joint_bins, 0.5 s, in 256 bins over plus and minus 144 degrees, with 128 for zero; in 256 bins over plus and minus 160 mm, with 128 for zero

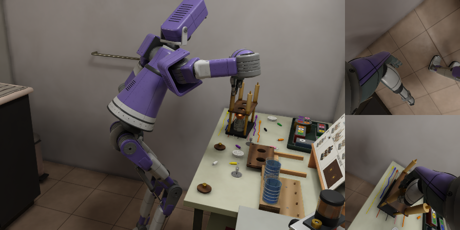R joints 147 60 -115 133 82 -48 33, 420 -107 1010, -1 0 -100, 70 71 -1, 17, tips 13 30 124, 23 63 125, 6 62 125, -10 43 56. L joints -4 24 13 63 44 -59 20, 17 365 485, -53 -60 -59, -30 -52 80, 96, tips 15 12 123, 21 -106 124, 4 -106 125, -13 -107 122. Torso joints 407. Base. Camera -553 -1482 1512, 38 85 -37, 92 -39 5

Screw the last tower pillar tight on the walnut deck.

125 113 133 132 118 96 189 8 129 128 127 128 128 128 128 128 128 128 128 128 128 128 128 128 128 128 128 255 128 128 128 128 128 128 128 128 128 128 128 128 128 128 128 128
